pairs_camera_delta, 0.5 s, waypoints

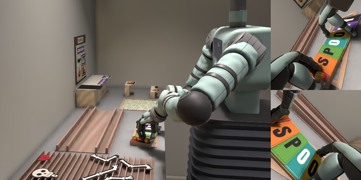R 58 182 1307, -5 97 25, -97 -11 23, 81, tips 12 -8 104, 18 85 105, 3 85 105. L 47 194 1167, -3 97 25, 80 17 -57, 17, tips 13 -24 105, 20 -54 105, 5 -54 105. Base. Camera 505, 2 -97 -25

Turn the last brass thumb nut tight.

R: position x=+1 y=+3 z=+0 rotation rx=+0.0 ry=+0.0 rz=-0.4 grip=-15 thumb thumb_x=+2 thumb_y=+18 thumb_z=+3 index index_x=-1 index_y=-11 index_z=+2 middle middle_x=+1 middle_y=-2 middle_z=+0 | L: position x=-2 y=+0 z=-1 rotation rx=-0.7 ry=+25.5 rz=+6.5 grip=-16 thumb thumb_x=+0 thumb_y=-7 thumb_z=-1 index index_x=-1 index_y=+4 index_z=-1 middle middle_x=+0 middle_y=+4 middle_z=-1 | base forward=+0 left=+0 turn_left=+0.0
